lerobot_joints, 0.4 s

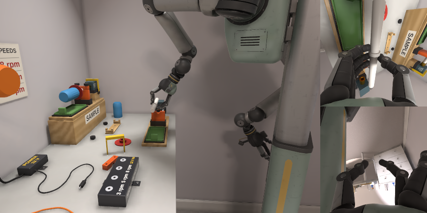R joints -42 15 -28 100 33 -94 87, -41 -223 716, -61 -17 -78, 10 -99 14, 25, tips 0 -22 145, 23 102 129, 0 21 146, -23 101 131. L joints 102 -9 -130 110 -76 -22 59, 478 59 985, 50 28 -82, 72 40 57, 14, tips 0 17 144, 23 -15 147, 0 -15 146, -23 -15 146. Torso joints 874. Base. Camera -83 851 1241, 54 -80 -27, -83 -56 -1
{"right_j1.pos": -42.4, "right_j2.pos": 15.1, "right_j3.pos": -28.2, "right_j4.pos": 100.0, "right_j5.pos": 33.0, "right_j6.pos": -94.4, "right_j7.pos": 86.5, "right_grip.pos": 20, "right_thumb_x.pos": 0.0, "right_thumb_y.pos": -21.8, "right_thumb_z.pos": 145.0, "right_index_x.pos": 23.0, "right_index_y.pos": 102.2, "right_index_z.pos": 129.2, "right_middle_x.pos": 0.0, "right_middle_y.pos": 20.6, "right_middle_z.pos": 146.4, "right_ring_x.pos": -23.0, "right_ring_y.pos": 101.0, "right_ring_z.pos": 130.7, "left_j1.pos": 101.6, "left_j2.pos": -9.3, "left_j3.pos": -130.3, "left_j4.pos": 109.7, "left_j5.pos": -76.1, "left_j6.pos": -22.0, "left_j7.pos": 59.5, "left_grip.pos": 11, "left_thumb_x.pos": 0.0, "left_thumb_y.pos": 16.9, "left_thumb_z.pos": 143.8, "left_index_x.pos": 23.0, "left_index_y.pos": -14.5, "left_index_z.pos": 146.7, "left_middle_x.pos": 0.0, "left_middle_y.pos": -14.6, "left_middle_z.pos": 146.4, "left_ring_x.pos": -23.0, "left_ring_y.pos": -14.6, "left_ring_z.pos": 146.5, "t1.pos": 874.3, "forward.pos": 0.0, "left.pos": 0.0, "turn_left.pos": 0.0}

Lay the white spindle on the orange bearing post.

{"right_j1.pos": -42.4, "right_j2.pos": 15.1, "right_j3.pos": -28.3, "right_j4.pos": 100.1, "right_j5.pos": 33.0, "right_j6.pos": -94.5, "right_j7.pos": 86.5, "right_grip.pos": 20, "right_thumb_x.pos": 0.0, "right_thumb_y.pos": -22.0, "right_thumb_z.pos": 144.6, "right_index_x.pos": 23.0, "right_index_y.pos": 101.7, "right_index_z.pos": 130.0, "right_middle_x.pos": 0.0, "right_middle_y.pos": 21.2, "right_middle_z.pos": 146.1, "right_ring_x.pos": -23.0, "right_ring_y.pos": 103.2, "right_ring_z.pos": 128.5, "left_j1.pos": 96.3, "left_j2.pos": -12.6, "left_j3.pos": -133.9, "left_j4.pos": 105.5, "left_j5.pos": -75.2, "left_j6.pos": -24.6, "left_j7.pos": 60.9, "left_grip.pos": 0, "left_thumb_x.pos": 0.0, "left_thumb_y.pos": -20.1, "left_thumb_z.pos": 120.8, "left_index_x.pos": 23.0, "left_index_y.pos": 8.6, "left_index_z.pos": 135.6, "left_middle_x.pos": 0.0, "left_middle_y.pos": 6.3, "left_middle_z.pos": 136.6, "left_ring_x.pos": -23.0, "left_ring_y.pos": 7.4, "left_ring_z.pos": 135.7, "t1.pos": 873.9, "forward.pos": 0.0, "left.pos": 0.1, "turn_left.pos": 0.0}
